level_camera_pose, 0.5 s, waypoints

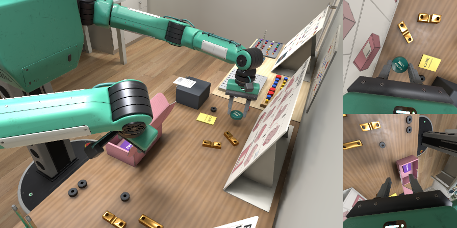R -91 441 432, -12 88 45, -82 -34 45, 51. L 263 573 726, -4 99 -15, -95 1 30, 46. Base. Camera 632, 1 63 78, 100 -2 0
R477610358488588545418466545051 L566643431496599485405501530046 B500500500

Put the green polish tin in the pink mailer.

R478610358489588545418466547051 L566634431496599485405501530039
